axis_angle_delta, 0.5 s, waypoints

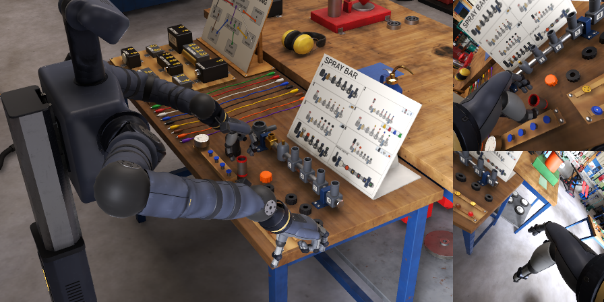R 335 -470 1021, 0 0 -100, 100 1 0, 96, tips 15 -12 123, 24 105 124, 6 106 125, -10 40 66, -22 39 59. L 472 64 936, 3 0 -100, -100 0 -3, 46, tips 15 -16 124, 24 -77 125, 6 -77 125, -10 -40 66, -22 -39 60. Base. Camera -232 -1348 1985, 35 76 -55, 89 -45 -5

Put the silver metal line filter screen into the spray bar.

right position: 0.0 0.0 0.0; thumb: 0.0 0.0 0.0; index: -0.1 0.0 0.0; middle: 0.0 0.0 0.0; ring: 0.0 0.0 0.0; little: 0.0 0.0 0.0
left position: 0.0 0.0 -1.9; gripper: 4.4; thumb: 0.0 -0.2 0.0; index: 0.0 0.2 0.0; middle: 0.0 0.2 0.0; ring: 0.0 0.0 0.0; little: 0.0 0.0 -0.1
base: 0.0 0.0 0.0
